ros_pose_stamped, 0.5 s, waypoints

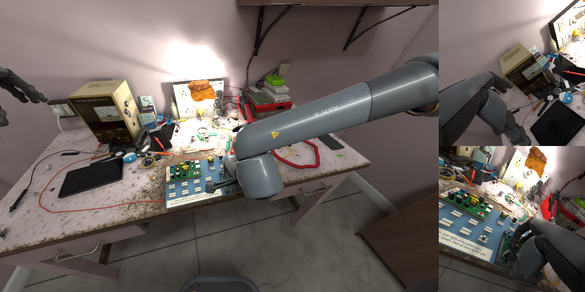R 400 -35 53, 3 6 -100, 100 8 4, 1, tips 17 33 107, 25 57 109, 6 45 64, -14 42 56. L 468 500 283, -1 0 -100, -98 -20 1, 96, tips 17 13 122, 29 -106 123, 6 -107 125, -18 -107 121. Base. Head 0 43. Camera 133 0 465, 73 0 -68, 0 -100 0
right_pose: {position: {x: 0.4004, y: -0.0355, z: 0.0527}, orientation: {x: -0.677, y: -0.735, z: -0.033, w: 0.010}}
right_gripper: {position: 0.0013}
right_thumb: {thumb_x: 0.0167, thumb_y: 0.0334, thumb_z: 0.1067}
right_index: {index_x: 0.0249, index_y: 0.0569, index_z: 0.1086}
right_middle: {middle_x: 0.0056, middle_y: 0.0454, middle_z: 0.0637}
right_ring: {ring_x: -0.0135, ring_y: 0.0425, ring_z: 0.0563}
left_pose: {position: {x: 0.4681, y: 0.4996, z: 0.2833}, orientation: {x: 0.776, y: -0.630, z: -0.001, w: 0.003}}
left_gripper: {position: 0.0960}
left_thumb: {thumb_x: 0.0169, thumb_y: 0.0127, thumb_z: 0.1219}
left_index: {index_x: 0.0291, index_y: -0.1060, index_z: 0.1235}
left_middle: {middle_x: 0.0056, middle_y: -0.1069, middle_z: 0.1246}
left_ring: {ring_x: -0.0180, ring_y: -0.1070, ring_z: 0.1210}
base: {forward: 0.0000, left: 0.0000, turn_left: 0.000}
head: {pan: -0.001, tilt: 0.751}

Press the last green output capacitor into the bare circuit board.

right_pose: {position: {x: 0.4003, y: -0.0338, z: 0.0570}, orientation: {x: -0.686, y: -0.727, z: -0.033, w: 0.009}}
right_gripper: {position: 0.0048}
right_thumb: {thumb_x: 0.0167, thumb_y: 0.0312, thumb_z: 0.1068}
right_index: {index_x: 0.0250, index_y: 0.0616, index_z: 0.1086}
right_middle: {middle_x: 0.0056, middle_y: 0.0437, middle_z: 0.0720}
right_ring: {ring_x: -0.0135, ring_y: 0.0398, ring_z: 0.0636}
left_pose: {position: {x: 0.4680, y: 0.4996, z: 0.2835}, orientation: {x: 0.776, y: -0.631, z: -0.001, w: 0.003}}
